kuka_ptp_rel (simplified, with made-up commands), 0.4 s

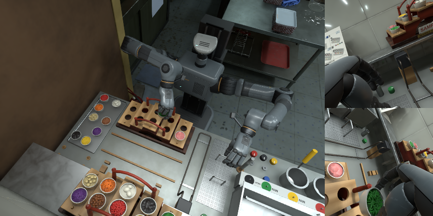R joints 125 66 -76 116 96 -76 35, 503 -16 1013, 25 -23 -94, 75 66 4, 33, tips 16 11 124, 26 77 125, 6 44 66, -13 42 58. L joints 130 118 -105 108 -88 50 -145, 552 346 980, 44 -19 -88, -89 -21 -41, 36, tips 17 -20 124, 26 -73 125, 6 -73 125, -15 -73 121. Torso joints 347. Base. Camera 980 220 1869, -49 -25 -84, -49 87 3

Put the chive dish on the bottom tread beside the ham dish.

R: PTP_REL {A1 2.63, A2 -10.87, A3 -1.52, A4 2.44, A5 -3.86, A6 0.57, A7 13.54}
R: GRIP(18.1)
L: PTP_REL {A1 -0.04, A2 -0.02, A3 -0.04, A4 0.02, A5 -0.04, A6 -0.07, A7 0.04}
L: GRIP(36.3)
